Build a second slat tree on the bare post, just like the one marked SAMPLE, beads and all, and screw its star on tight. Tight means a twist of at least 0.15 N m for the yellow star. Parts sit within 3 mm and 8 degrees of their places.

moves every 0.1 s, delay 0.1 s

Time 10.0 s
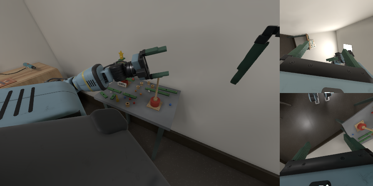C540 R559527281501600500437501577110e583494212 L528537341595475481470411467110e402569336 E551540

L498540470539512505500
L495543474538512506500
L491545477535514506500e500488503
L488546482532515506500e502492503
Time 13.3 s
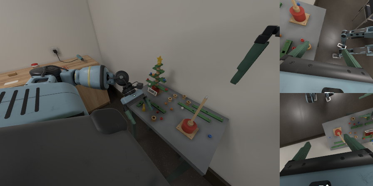C540 R558527281501600499437501577110e582494207 L505599325549570448427500432110e406554340 E551540

B523515567
B521513560
B518510551
B515508541
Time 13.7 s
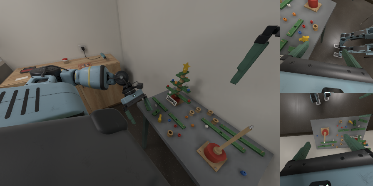C540 R558527281501600499437501577110e583494208 L505599325549570448427500432110e405554339 E551540

B511506530
B506504517
hold
hold
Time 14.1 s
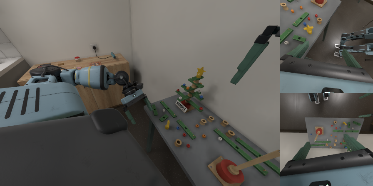C540 R559527281501600499437501577110e583494211 L505600325549570448427500432110e403554339 E551540

hold
hold
hold
hold
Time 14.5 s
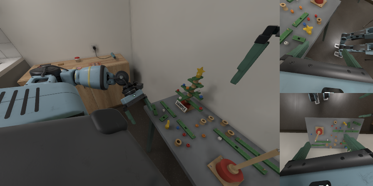C540 R558527281501600500437501577110e583494212 L505599325549570448427500432110e403554339 E551540

hold
hold
E489500
E464499
E430498
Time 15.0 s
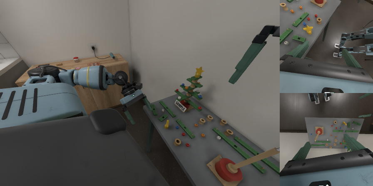C540 R557527283501600500435501576110e584494214 L503599325550570449429500430110e400554337 E550540

E399497
E377496
E370496
E378496
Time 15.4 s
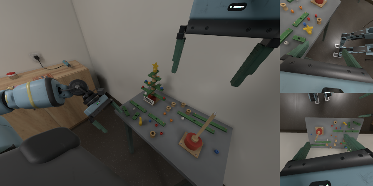C539 R530527302501600500409501541110e583494250 L463600317567570475465500406110e365554284 E525539

E401497
E436498
hold
hold
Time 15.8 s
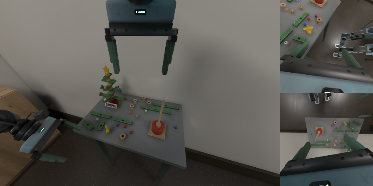C539 R499527307501600500400501500110e568495282 L431600294571570505506500400110e355554224 E501538

hold
hold
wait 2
R505501501499504500500 L505497505500497501487e498461511
R511502502499507500500 L512494510500494502500e502438522
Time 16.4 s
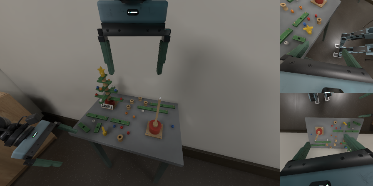C539 R498527307501600500400501499110e568495283 L431600293572570506508500400109e355547224 E500538

R520503503499510500500 L520491515499491503477e508443528
R527505505498515501500 L529488520499486503500
R533508506497518501500 L533488524499483504482
R535507506496518501500 L533491526499482504500
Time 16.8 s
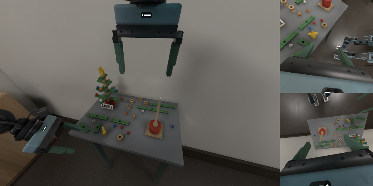C539 R506528309500600498401500515110e575495283 L439596299567573515522500402079e359528234 E500538

R532506506496517501500e527503495 L530496524499483504488e541445543
R527506505497516500500 L525501520499484503500e546452539
R523504504498514500500 L520503517499486502500e552456535
R514502502499508501500 L512502511500491501500e536472521
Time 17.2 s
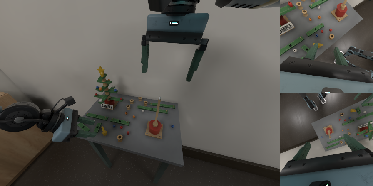C539 R519531311498600493409501541110e587497281 L452594309557577529546500411053e376504253 E500538

R505501501 Le511492506
hold
L498500500500500500500e492507498
Le487512497
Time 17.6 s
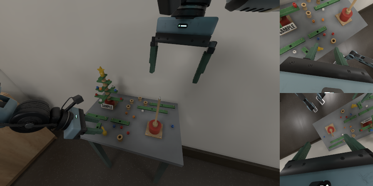C539 R523532312496600493412500547110e591498280 L456595312553578533553500415053e384499258 E500538

Le485517497
L500500500e482520496
Le480524495
L500500500e480528495
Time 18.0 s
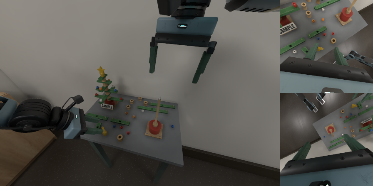C539 R523532312496600493412500547110e591498280 L456595312553578533553500415053e378505257 E500538

Le481529495
R503500500500502500500 L502500502500499500489e487525498
R512502502499508500500 L509501509499493502500e502513512
R521504504498513501500 L518502516498488503480e516501526
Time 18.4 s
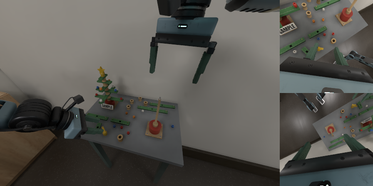C539 R524532312496600493412500548110e591498280 L456595313553578534553500415050e371516255 E500538

R527505505498516502500 L524496520497485503500
R529506506498518502500 L525490521497483503500
R528506506498518502500 L524488520498482503500
R527505505498518502500 L522489518498484502500e527495524
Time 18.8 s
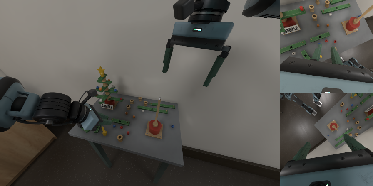C539 R534534314492599491426500567110e600500277 L465593321541582541570500429030e381514268 E500538

R528506505498518502500 L518500515497486502500e519512524
R529506506498518503500 L514516512497486502500e516525526
R530506507498518503500 L509532508497486502500e513537526
R531505507498518502500 L505543505497486501500e512547524
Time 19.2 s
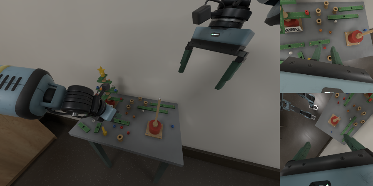C539 R547537317486599491448500585110e611504273 L474594328528585545585500447030e391518279 E500538

R531505507499519502500e521513489 L502541503498489501500e510538517
R531506507499519503500e522519490 L500532501499493501500
R533508507499518503500e520517489 L500519499
R533506508500517503500e518511486
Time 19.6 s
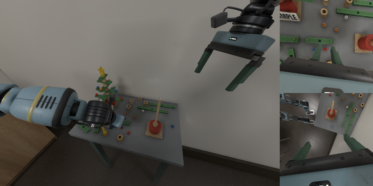C539 R561540320479598494475500597110e621510267 L475611329519587546593500462030e396533287 E500538

R527505506500515502500
R518503504500511501500
R509502503500506501500
hold
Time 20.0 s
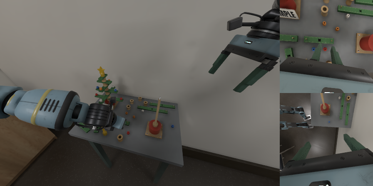C539 R572542323475597499497500600110e627514263 L475613329518587546593500463030e396534288 E500538

hold
L500509500
L501518500500499499500
L501521500
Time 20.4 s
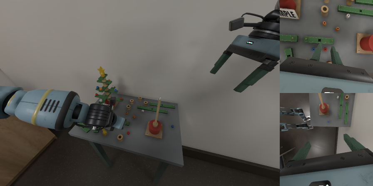C539 R573542323474597500499500600110e627515262 L475614329518587546593500463030e396535288 E500538

R500500500 L500518500
L500513500
L500507500
L500503500
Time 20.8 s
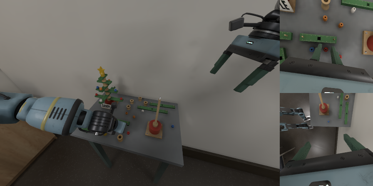C539 R573542323474597499498500600110e627515262 L475622329519587546593499463030e397540289 E500538

hold
hold
L500500500500500500470
hold
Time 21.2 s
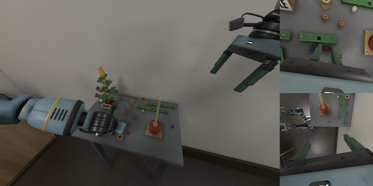C539 R573542323474597499498500600110e627515262 L475623329519587546593499463030e397541289 E500538

hold
hold
hold
hold
L499488499
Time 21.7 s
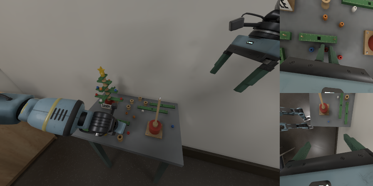C539 R573542323474597499498500600110e627515262 L475623329519587546593499463014e397541289 E500538

L497475498500501500500
L490465495500504500500
L482460491500506500500
L474462486500509500500
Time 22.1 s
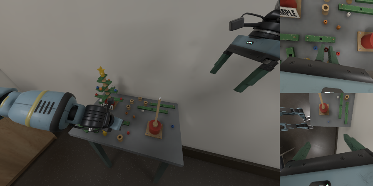C539 R573542323474597499498500600110e627515262 L472611327521586546591500460014e393534286 E500538

L467468483500511500500e459486461
L462475481500511500500e457494455
L459480479500511500500e458502450
L457485478499510501500
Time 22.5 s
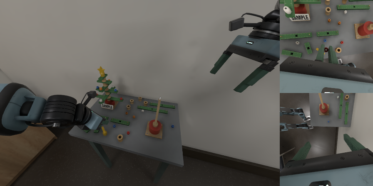C539 R573542323474597499498500600110e627515262 L455596318529586542583500444014e372527263 E500538

L455489478499510501500
L456492478500509500500
L458494479500508500500
L466497482499507500500
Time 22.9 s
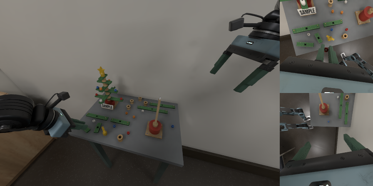C539 R573542323474597499498500600110e627515262 L438592310533586538575500434014e360533244 E500538

L476499488499505500500
L487500495
L496501499
L500501500500500501500
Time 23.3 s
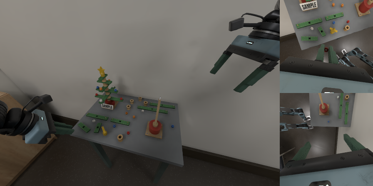C539 R573542323474597499498500600110e627515262 L429591305536586536571500430014e356542230 E500538

hold
hold
L499500500
L498500501500499500500
L496500501499498499500
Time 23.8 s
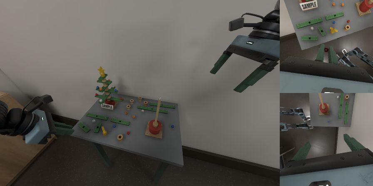C539 R573542323474597499498500600110e627515262 L429592305535587536571500430014e356542230 E500538

L494500501499497499500
L492500502499495499500
L491500502499494498500
L490500502498493498500
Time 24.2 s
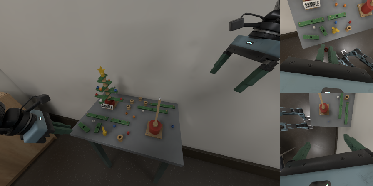C539 R573542323474597499498500600110e627515262 L426592306535587536574498433014e355543228 E500538

L488501503498493498500
L488501503498492498500
L488502502498491497500
L488502503498491497500
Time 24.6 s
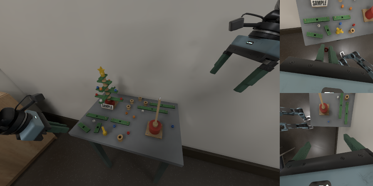C539 R573542323474597499498500600110e627515262 L421592307534586538581494442014e355545225 E500538

L488503504498491496500
L490503504498490496500e500507493
L492504504498490496500e500507495
L494504504498491496500e500504497
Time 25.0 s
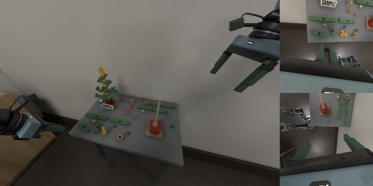C539 R573542323474597499498500600110e627515262 L416593308533586540588487455014e355547222 E500538

L497505505499492496500e501501499
L500505505499493496500e501499501
L502504505499494496500e501497502
L503504504499496496500e500497504
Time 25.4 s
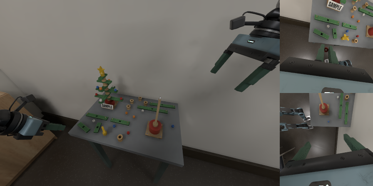C539 R573541323474597499498500600110e627514262 L415595310533584542592480467014e355548222 E500538

L503503504499497497500e500497504
L503503503499497498500e500496504
L505503505499497497500e500493506
L509504507499496495500
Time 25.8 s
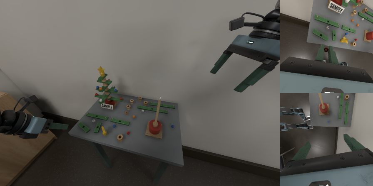C539 R573542323474597499498500600110e627514262 L416597312535583543593475473014e355546225 E500538

L516505510499496494500
L523504513499497493500
L528503514499498493500
L530501513499499493500
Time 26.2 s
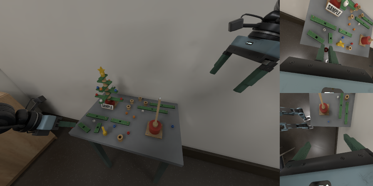C539 R573542323474597499498500600110e627515262 L423599317540581543592467478014e356542231 E500538

L532499512499500493500
L533497512499502494500
L533495511499503495500
L533494509499503494500
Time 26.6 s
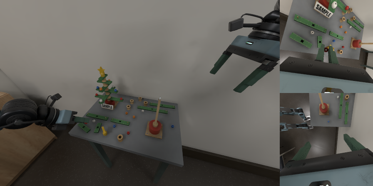C539 R573542323474597499498500600110e627515262 L437599323548577542588458478014e361534245 E500538

L532494508499503494500
L530494507499503495500
L528494505499503496500
L525494504499503497500
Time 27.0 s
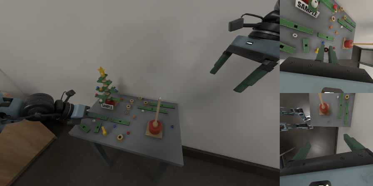C539 R573542323474597499498500600110e627515262 L452596326556574538583450475014e367529257 E500538

L522494503499503497500
L518495502499503497500
L515496502500502498500
L512496501500502498500
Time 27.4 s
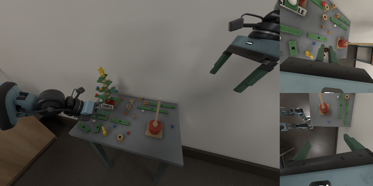C539 R573542323474597499498500600110e627515262 L461594328561572534579446473014e372527264 E500538

L508497501
hold
L501500500
hold
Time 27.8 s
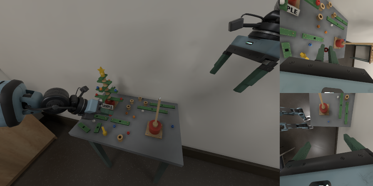C539 R573542323474597499498500600110e627515262 L465592328563571533578444471014e374526266 E500538

hold
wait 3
L498500500
L496501500
hold
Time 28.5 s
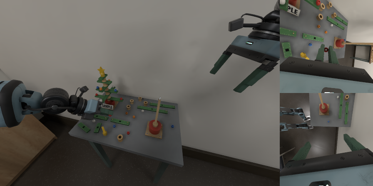C539 R573542323474597499498500600110e627515262 L465593328563571533578444471014e373526266 E500538

hold
hold
L493499496501502502500
L483499491502505506500
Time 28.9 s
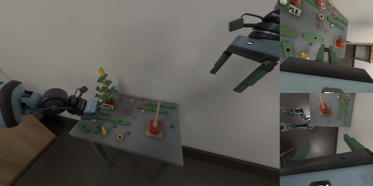C539 R573542323474597499498500600110e627515262 L464593328562571533578445471014e373527265 E500538

L474498486503507509500
L468498483504509511500
L466498482505510511500
L465498482505510512500
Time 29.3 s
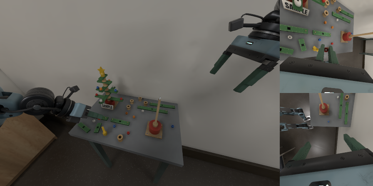C539 R573542323474597499498500600110e627515262 L452592322556578530581458459014e367528257 E500538

L464498483506510512500
L464497483506510512500
L464497483507510511500
L465498483507510511500
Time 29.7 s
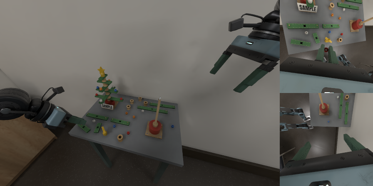C539 R573542323474597499498500600110e627515262 L436590314546584530579477443014e360532242 E500538

L466498483507509511500
L468497485507509510500
L474497489506507507500
L482498492504505505500
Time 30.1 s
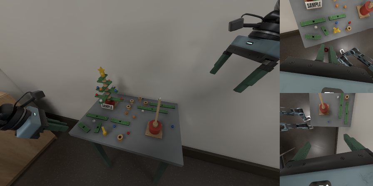C539 R573542323474597499498500600110e627515262 L421589306538586534572495431014e355543227 E500538

L491500496502503503500
hold
hold
hold
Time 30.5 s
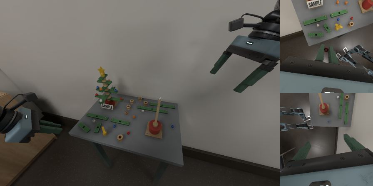C539 R573542323474597499498500600110e627515262 L418589305536587535570500428014e355548222 E500538

hold
L501499500
L503499500
L503499500
L502499500
hold
